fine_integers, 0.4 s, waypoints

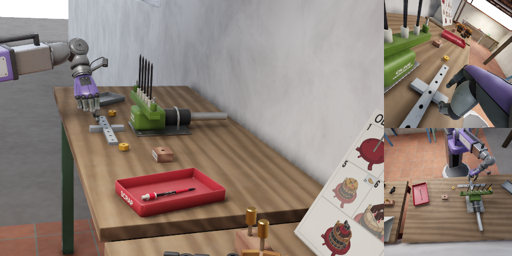R 641 -94 54, 17 -5 -98, -26 -97 0, 18, tips 15 22 122, 15 74 123, 6 36 87, -9 32 79, -18 32 70. Base. Camera -19 -1602 536, 54 79 -30, 83 -55 7
64145,-9397,5400,30750,-4073,2719,1850,1494,2153,12190,1526,7374,12308,615,3630,8708,-906,3163,7853,-1803,3204,6988,0,0,0

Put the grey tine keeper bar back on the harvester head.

64548,-9532,3454,30731,-4207,2699,1878,1509,2226,12171,1508,7330,12306,614,3621,8707,-912,3142,7781,-1783,3233,7070,-11,15,2
